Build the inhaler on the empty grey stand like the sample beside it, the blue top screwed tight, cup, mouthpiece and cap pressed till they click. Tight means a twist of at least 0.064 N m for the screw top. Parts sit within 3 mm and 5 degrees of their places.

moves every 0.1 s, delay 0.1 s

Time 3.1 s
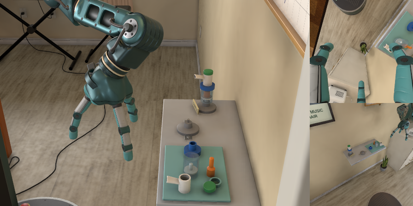C530 R476624435500600500600500496148t500416653i573542653m427542653e448554481

hold
R500497500e500497500
R500490500e500490500
R500482500e500484500
R500479500e500482500
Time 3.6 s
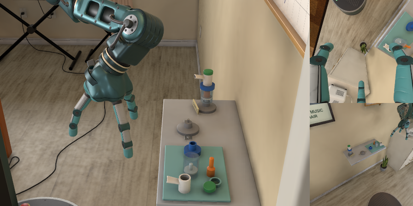C530 R476621435500600500600500496148t500416653i573542653m427542653e448552481

R499482501e500483500
R499488501e500485500
Re500493500
hold
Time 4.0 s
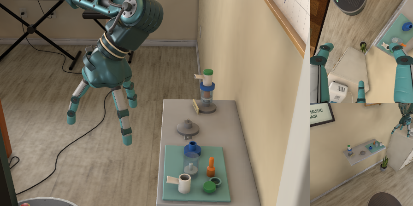C530 R475614435500600500600500496148t500416653i573542653m427542653e448544481

hold
hold
hold
R511502509500496499500t500505500i496498500m504498500
R523505519500491499500t500510500i491495500m509495500
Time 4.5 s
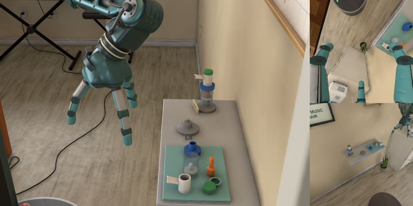C530 R476614435500600500600500496148t500416653i573542653m427542653e448545481

R535507531501485498500t500511500i490494500m510494500
R542508539501482498500t500509500i491495500m509495500
R544510547501480498500t500507500i491495500m509495500
R542509550501479497500t500505500i491495500m509495500
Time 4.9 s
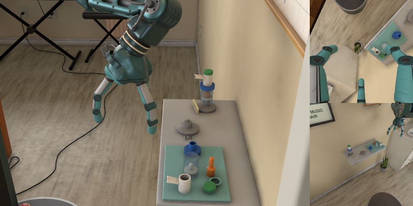C530 R491617449502600502598497520125t500429653i561535653m439535653e456552493

R537509552501479497500t500505500i491495500m509495500
R534509554501479498500t500506500i491495500m509495500
R532509555501479498500t500508500i491495500m510494500
R529509557502479498500t500508500i490494500m510494500
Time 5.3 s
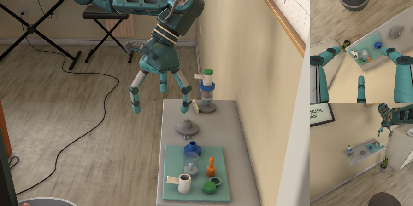C530 R505621469504600504589494546106t500435653i552530653m448530653e460559505

R525510559502479498500t500508500i496498500m504498500
R522509561501478498500t500508500i496498500m504498500
R517509563501478499500t500508500
R513509563501478499500t500501500i494496499m506496499
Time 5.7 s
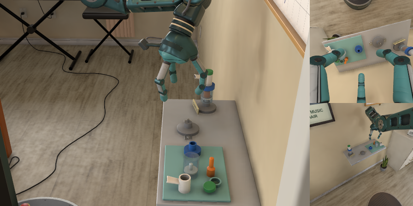C530 R517625495505600507569491571087t500445653i544525653m456525653e462566521

R510509563501478499500t500517497i474485493m526485493
R506509564502478499500t500503500i500500499m499500500
R502509564502478499500t500501500i506504501
R498509564501478499500
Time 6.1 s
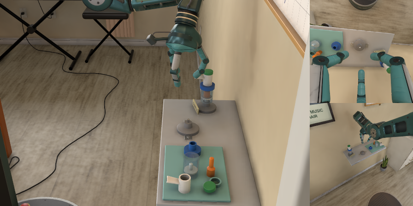C530 R521629522503599510542489590055t500457652i528516650m472516650e461572536

R494509564500477499500
R490509564501477499500m498501500
R485510563501477499500
R482510562501477499500
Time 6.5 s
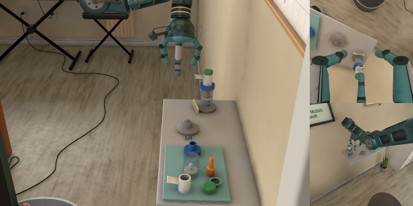C530 R519633550501599511510489599079t500452653i541524653m458524653e455579551

R478510561500476499500
R474509559500476499500
R470509556500475499500
R467510554500475500500
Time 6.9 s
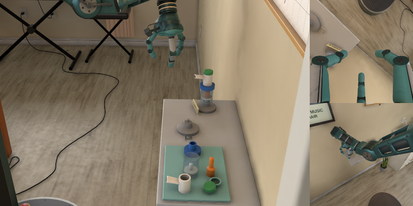C530 R509637576498599511474489596079t500452653i542524653m458524653e445586563

R463510552499475500500
R459509550499475499500
R455509548500474498500
R453510545500474499500
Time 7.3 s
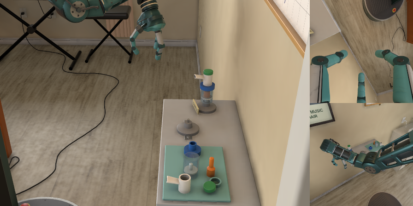C530 R491642601496600508437491577079t500452653i542524653m458524653e428594572

R450510540499473499500
R447509536499473498500
R444509533499472498500
R443508529499472498500
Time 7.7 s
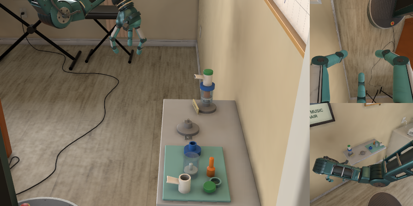C530 R471645617496600504414494550079t500452653i542524653m458524653e417598573

R444507523499472498500
R449506517499475497500
R462504510499481498500
R475502506499488499500
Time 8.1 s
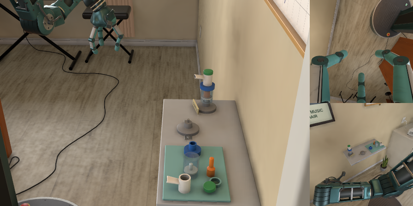C530 R446649627500600500400500509079t500452653i542524653m458524653e402604569

R488501503500494500500
hold
hold
hold
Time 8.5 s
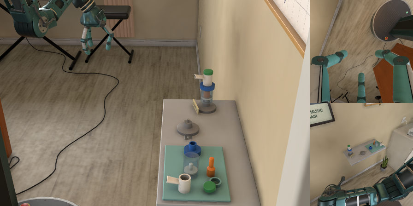C530 R441649628500600500400500500079t500452653i542524653m458524653e400604568

hold
B501500495
B502500487
B503500477
